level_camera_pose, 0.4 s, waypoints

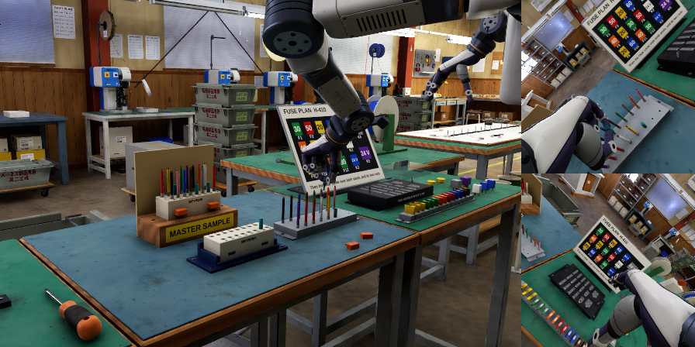R 547 50 1380, 0 100 0, -80 0 59, 96, tips 15 -12 123, 21 106 124, 4 106 125, -13 107 122, -28 104 102. L 156 255 1127, -4 100 8, 47 9 -88, 0, tips 18 -36 106, 19 -54 108, 7 -44 64, -10 -41 57, -21 -41 52. Base. Camera 372, 0 20 98, 100 -2 0
R637513595500600500420500559096t500500500i500500500m500500500r500500500l500500500 L539564532496600508547509412000t500500500i500500500m500500500r500500500l500500500 B500500500

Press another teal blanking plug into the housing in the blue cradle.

R637513595500600500420500560096 L520565513496600507547508412000t502485491i503514491m500499500r500498498l500499499
